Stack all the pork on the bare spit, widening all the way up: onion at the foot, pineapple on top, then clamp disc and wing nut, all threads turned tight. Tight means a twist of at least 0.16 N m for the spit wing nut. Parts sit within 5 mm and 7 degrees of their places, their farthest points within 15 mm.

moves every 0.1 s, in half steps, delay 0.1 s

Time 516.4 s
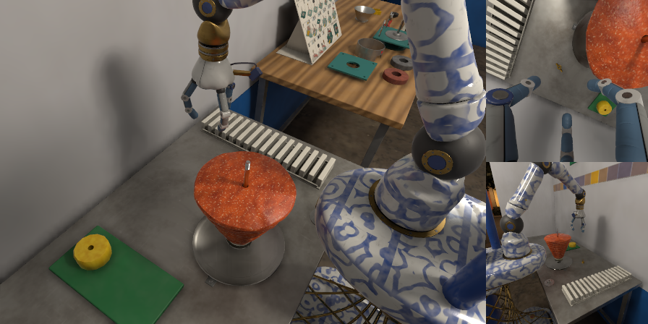C545 R492611402500600500444500417084t500445647i541523647m459524647e564515382

hold
hold
R502500500i501501500
hold
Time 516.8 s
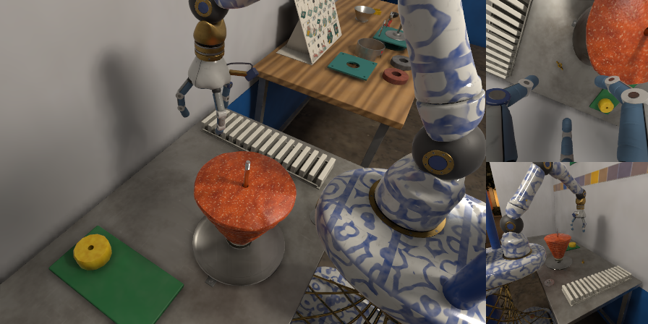C545 R491611402500600500444500417097t500443647i549528647m451528647e562516382

hold
R500500500
R500502500
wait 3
B500502500
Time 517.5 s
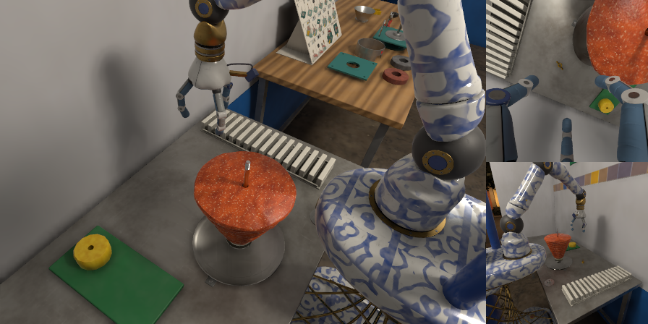C545 R491612402500600500444500417097t500443647i549528647m451528647e562516382

B500507500
B500514500
B499522501
B499529501
